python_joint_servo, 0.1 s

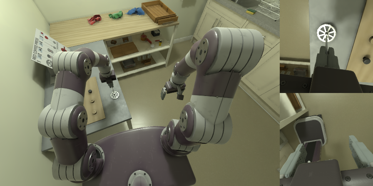R joints 19 -1 27 124 0 30 -19, 310 -274 205, 0 0 -100, 0 -100 0, 94. L joints -14 37 21 77 0 44 -163, 510 80 147, -1 0 -100, -6 100 0, 5. Torso joints 788. Base. Camera 9 -16 800, 51 -11 -85, -22 -98 0
right.servo_j([0.330, -0.019, 0.478, 2.166, 0.001, 0.517, -0.331])
right.gripper.move(0.094)
left.servo_j([-0.236, 0.648, 0.375, 1.350, 0.002, 0.772, -2.848])
left.gripper.move(0.005)
torso.move(0.788)
base.move(0.000, 0.000, 0.000)

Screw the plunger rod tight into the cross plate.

left.servo_j([-0.237, 0.652, 0.372, 1.346, 0.002, 0.778, -2.848])
left.gripper.move(0.032)
